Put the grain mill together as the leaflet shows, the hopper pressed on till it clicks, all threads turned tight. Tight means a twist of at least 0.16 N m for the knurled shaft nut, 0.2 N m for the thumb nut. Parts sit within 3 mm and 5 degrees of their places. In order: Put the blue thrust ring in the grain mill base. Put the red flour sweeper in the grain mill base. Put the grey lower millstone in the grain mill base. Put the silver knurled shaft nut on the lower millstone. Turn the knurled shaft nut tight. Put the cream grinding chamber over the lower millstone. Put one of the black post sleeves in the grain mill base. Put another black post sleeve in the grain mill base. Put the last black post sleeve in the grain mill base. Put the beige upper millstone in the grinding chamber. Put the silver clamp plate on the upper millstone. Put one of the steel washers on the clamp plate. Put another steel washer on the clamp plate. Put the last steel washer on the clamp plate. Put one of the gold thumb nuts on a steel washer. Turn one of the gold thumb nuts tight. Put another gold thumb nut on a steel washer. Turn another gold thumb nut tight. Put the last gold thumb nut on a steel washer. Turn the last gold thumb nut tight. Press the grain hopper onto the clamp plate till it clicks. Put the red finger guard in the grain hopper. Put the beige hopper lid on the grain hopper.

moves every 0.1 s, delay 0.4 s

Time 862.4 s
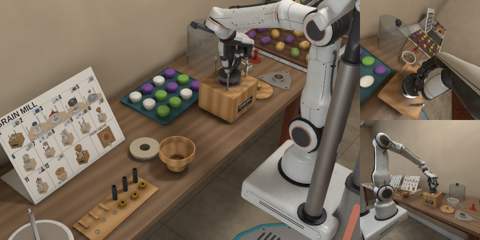C539 R551771662502600498539501592023t516545676i534587678m509589678r486557588l470557580e607670556

hold
hold
hold
hold
R500500500
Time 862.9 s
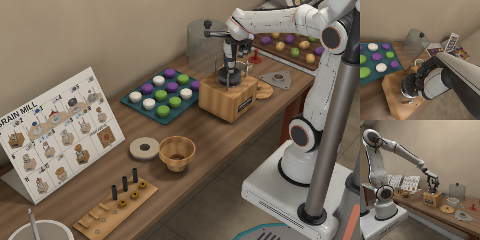C539 R551770662501600499508500600022t516545676i534587678m509589678r486557588l470557580e611670551

hold
hold
R500500500t500501499
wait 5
R501500499t505497501i500496500m500496500r500500506l500498505
hold
Ri499501500m500495500
R500500499500501500500t502507499i499497499m500497499r499500500l501500500
R500500499500507500500t503524493i498489496m500490495r499501496l501501497
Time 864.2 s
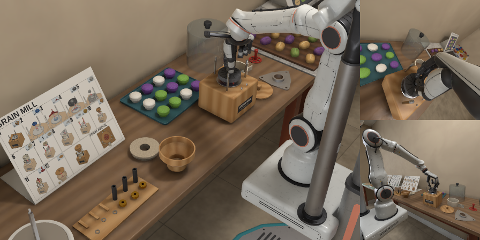C539 R551771662501600500509500600022t517545675i534587678m509589678r486557590l470556581e611670551

R500500499500514500500t504537486i497481493m499483491r500500496l501501496
R500500500500517500500t504538484i496480492m499481490r500500496l501501496
R500499500499517500500t506538484i496480492m499480490r500500496l501501496
R501499500499518500500t507532487i497484494m499482492r500500496
R501499499499518499500t508528490i497486496m499483493r500501496l500501497
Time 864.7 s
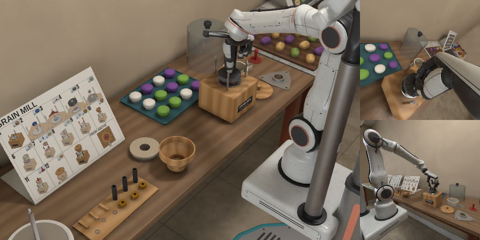C539 R551771662500600500516500599017t521547675i534585677m509586678r486557591l470556583e610670551

R501499499499517499500t510532488i497485495m498481492r500501496l500501497
R501500500500516500500t511536485i496482493m499480490r500501496l500501497
R501500500500510500500t512538484i495481492m499479490r500501496l500501497
Rt514538484l500501497
Rr499502498
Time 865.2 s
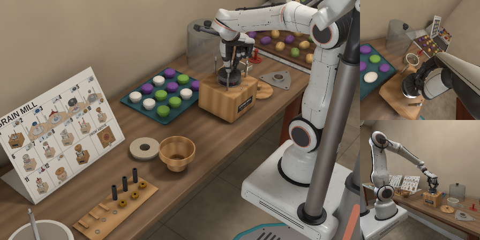C539 R551771662500600500549500587015t516549675i535583678m509587678r486558585l470558576e604670559

Rt515538484
R502499499499501500500
Rt516539484r500502499
hold
hold
Rt503520493i498491497m499489495
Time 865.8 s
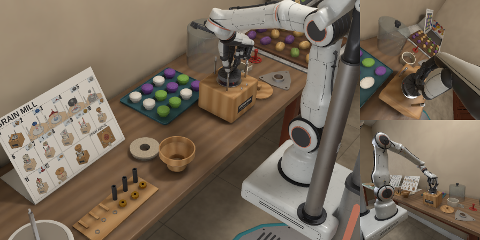C539 R550771662500600500556500583014t515549675i534582677m509586677r486560580l469559573e602670561

Rt494500500i501500500m500499500r500499500
Rt495499500i500501500m500501500
R502500499t496498500i500502500m501501500
Rt498499499i499502500m500501500
Rt499498499i499502500m500502500
Rt499497499i499503499m500504499
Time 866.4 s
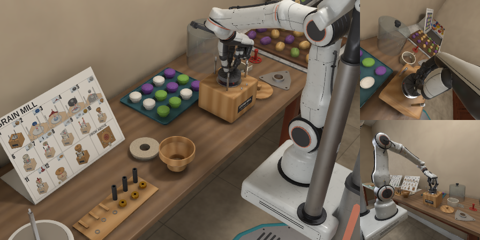C539 R550771662500600500557500582016t521548676i535583677m508587678r486561580l469559572e602670561

Rm500502499
hold
Rm500499500
R500496499t502500501i500501501r500500504l501498504
R501490499t503499501i500502501r500498505l500498505
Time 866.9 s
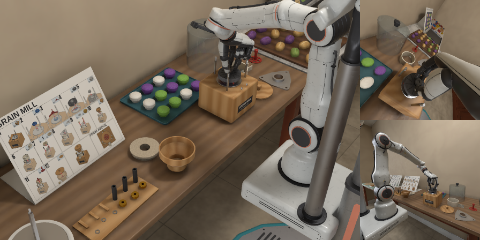C539 R551771662500600499557500582024t517544675i534587677m509590678r486560580l469559572e602670561

R501484500t504500501m500500501r500499504
R500480500t503500501r500496505l501498507
R500480500r500497505l501499506
R500481500r500498505l501499506
R501486500r500500503
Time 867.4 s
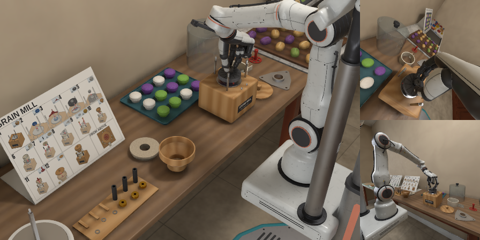C539 R551768662500600499557500582027t519542676i534590678m509591677r486559584l469557576e602670560

Rr500500502
Rr500501502
hold
Rr500501502
R501494501t500494500i500506500m500506500
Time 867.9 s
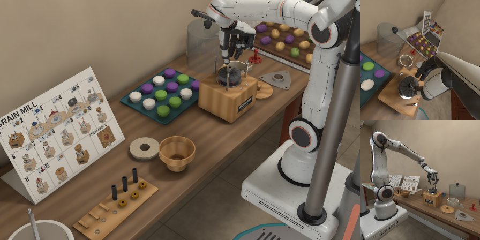C539 R551759662500600499557500582027t521542677i534590678m509591678r486556591l470555584e604670558

R501485503t500488500i500512500m500511500
R502483507500499500500t501484500i500516500m500516500
R503487512500498500500t501483500i500517500m500517500
R505496519500497500500t500483500i500517500m500517500
R507503527500495500500t500483500i500517500m500517500
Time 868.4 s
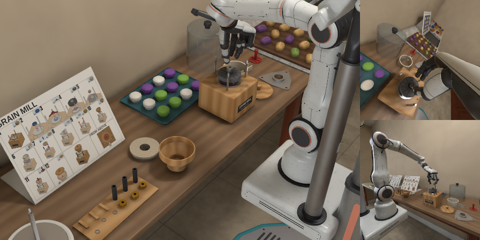C539 R551756662500600499557500582039t521536677i534596678m509597678r486557594l470555585e604670558

R509508536501494500500t500483500i500517500m500517500
R511510543501493500500t500483500i500517500m500517500
R512512547501492501500t500484500i500514500m500515500
R512512549502491501500i500509500
R512512548502492500500
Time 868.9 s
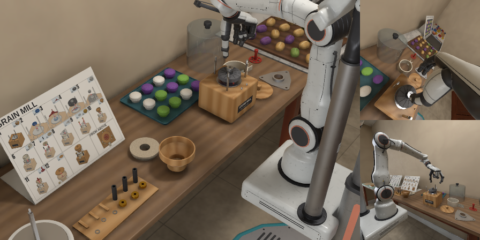C539 R553754673501600499552501585089t521512677i534622678m509622678r486557594l470555584e602670561

R512512547502492500500
R511514543503492501500
R509517537503493501500
R507522528502495501500
R506527521502497501500
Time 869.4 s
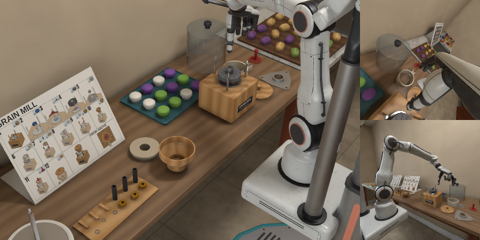C539 R559761698501600498538502592126t521493677i534640678m509640678r486557594l470555585e596672575

R504533513
R502538506502500500500
R501540501
R500539499
R500533499
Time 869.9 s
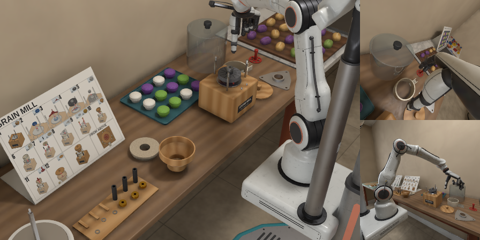C539 R563776716500600498528501596126t521493677i534640678m509640678r486557594l470555585e593678591

R500525498
R500516498
hold
hold
hold
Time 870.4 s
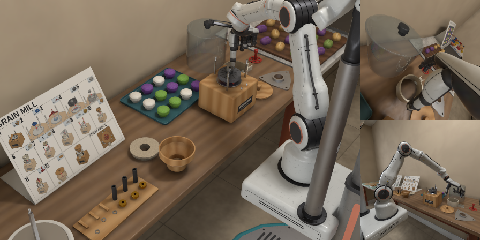C539 R563793716500600499528501596126t521493677i534640678m509640678r486557594l470555585e591681597

hold
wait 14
R501507497
R502515495
R502519495
R502516497
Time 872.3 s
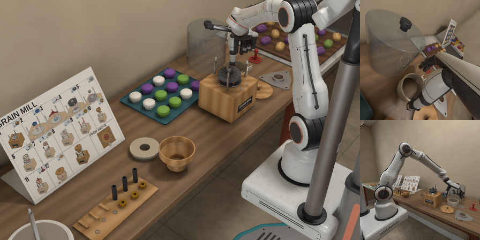C539 R563797716500600500528500596126t521493677i534640678m509640678r486557594l470555585e590682598

R501514499
R501512499
R500507498
hold
hold
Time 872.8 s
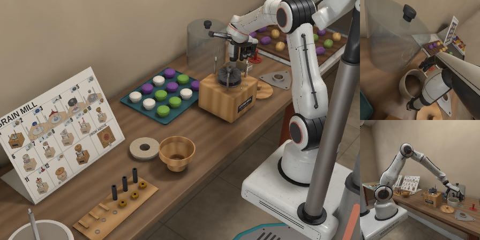C539 R564805715500600500528500596126t521493677i534640678m509640678r486557594l470555585e589684601

R501499499t500502500i500497500m500498500
Rt500505500i500494500m500496500
Rm500496500
Rt500504500i500495500m500496500
Rt500504500i500495500m500496500
Rt500504500i500494500m500496500
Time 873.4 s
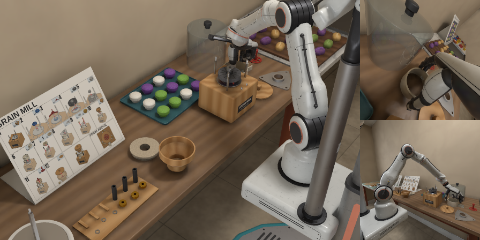C539 R564807715500600500528500596124t521493677i534639678m509640678r486557594l470555585e589684602

Rt500504500i500495500m500495500
Rt500504500i500494500m500495500
Rt500499500i500499500m500495500
Rm500495500
Rm500495500
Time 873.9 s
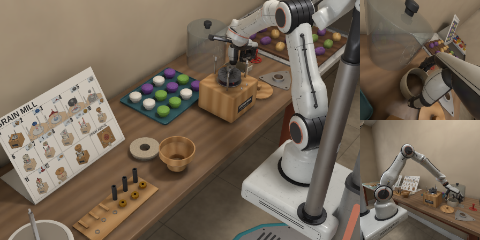C539 R564808715500600500528500596107t521502677i534629678m509631678r486557594l470555585e589684602

Rt500510501i499494501m500497500r500500499l500500499
Rt501521501i499490501m500494499r500500496l501500496
Rt501529500i499487500m500490498
R500498499i499487500r500500496l501501496
R500495500i499486500m500488499r500500496l501501496
R501491500r500500496
R501488499r499501496l500501497
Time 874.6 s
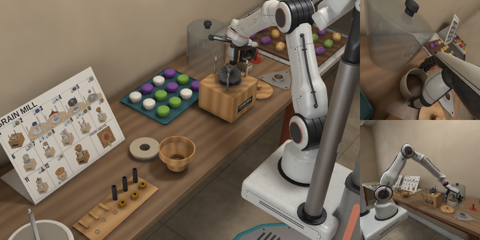C539 R564807715500600500528500596103t521502677i534626678m509626678r486557592l470555583e589684602

R500485499r499501496l500501497
R500483499
R500483499r500501497l500501497
R501488499
hold
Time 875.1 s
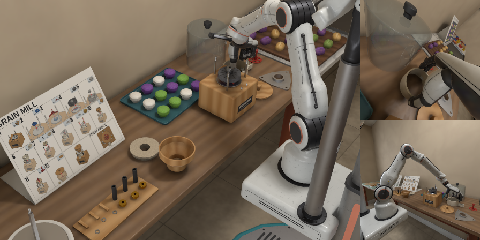C539 R564805715500600500528500596102t521503677i534626678m509626678r486557585l470557577e590683600

Rr500502498l500501499
hold
R500496499
R500484499r499502499
R500470499
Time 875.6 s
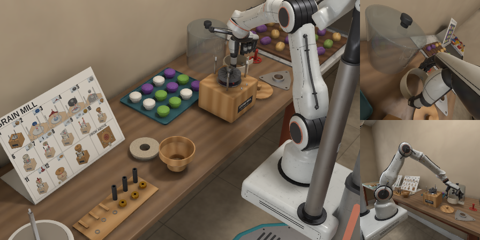C539 R564799715500600500528500596102t521503677i534626678m509626678r486558581l469559573e591682598

R500456499
R501450498
R500445496
R500446491
R500452485500502500500
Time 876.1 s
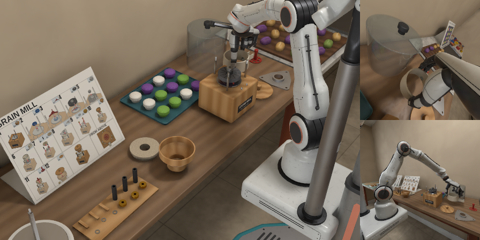C539 R564788715500600500528500596102t521503677i534626678m509626678r486561579l469559572e592679594

R501460480500505500500
R501469477499511500500
R500476476499516500500
R500481475499518500500
R500483473499519500500
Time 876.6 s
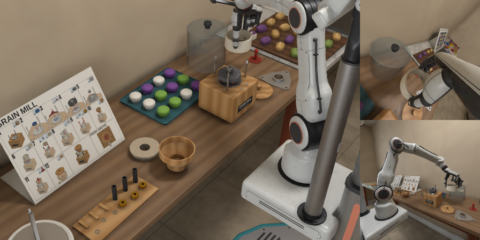C539 R564762709500600501532499595102t521503677i534626678m509626678r486561579l469559572e596674582

R500485470499519500500
R500487467498519499500
R500488465498519499500
R500488465498519499500
R499489467498518499500
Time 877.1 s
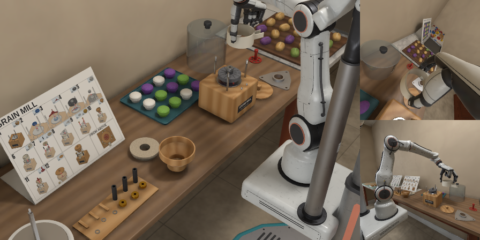C539 R564752697499600502558499581102t521503677i534626678m509626678r486561579l469559572e597673575

R498490470498518500500
R497493475498519500500
R495495480498519499500
R493498484498519499500
R492498487499519499500
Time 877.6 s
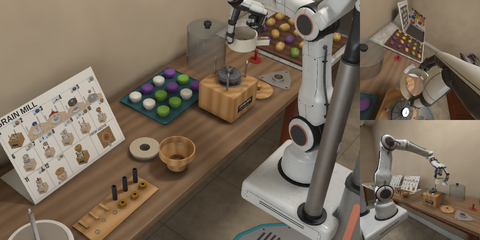C539 R563745679499600502583500556102t521503677i534626678m509626678r486561579l469559572e597671570

R492499489499519499500
R491500490498519500500
R491501491498518500500
R492501492499518499500
R493502493499519499500
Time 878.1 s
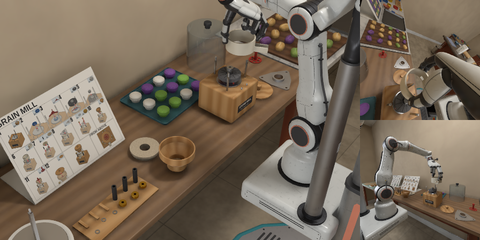C539 R560743669500600502597499523102t521503677i534626678m509626678r486561579l469559572e593672573

R494503495499519500500
R495503496499518500500
R496504496499517500500
R495507495500512500500
R494511494500506500500
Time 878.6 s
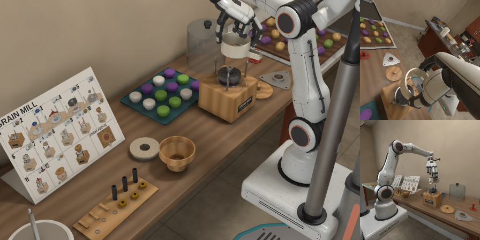C539 R555743665501600502599499485102t521503677i534626678m509626678r486561579l469559572e585677583

R495516494499502500500
R498519496
R500513499
hold
R501498499
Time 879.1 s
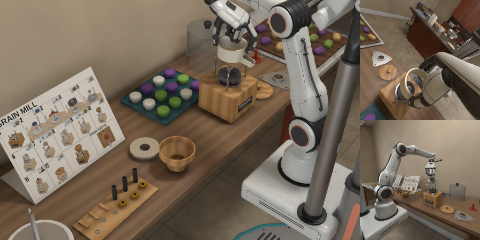C539 R551748662501600501594499467102t521503677i534626678m509626678r486561579l469559572e582679587

hold
hold
hold
R502499500
hold
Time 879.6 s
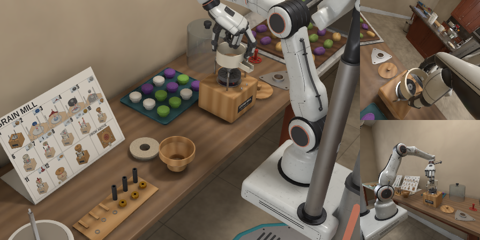C539 R551752662501600500594499467102t521503677i534626678m509626678r486561579l469559572e581679587

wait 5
R501503499501498500500
R501507499501495500500
R501508499500494500500
R501507499500493500500
R500508499500493501500
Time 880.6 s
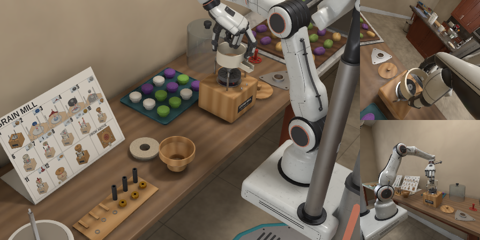C539 R551752662501600501594499467102t521503677i534626678m509626678r486561579l469559572e582679587

R500509498500494501500
R501509499501496500500
R501510499
R501510499
R501511499
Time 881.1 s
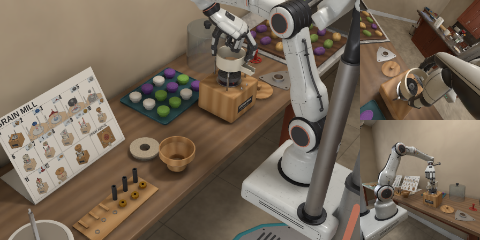C539 R551757662501600501598500479102t521503677i534626678m509626678r486561579l469559572e583678584

R501511500
R501511499
R501511499
R501511499
R501511500
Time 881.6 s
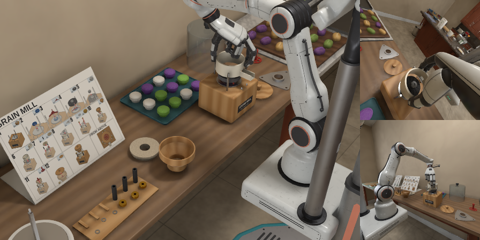C539 R551764662501600502598499481102t521503677i534626678m509626678r486561579l469559572e582678585

R501511500
R501511499
R501510499
R501507499
R501504500
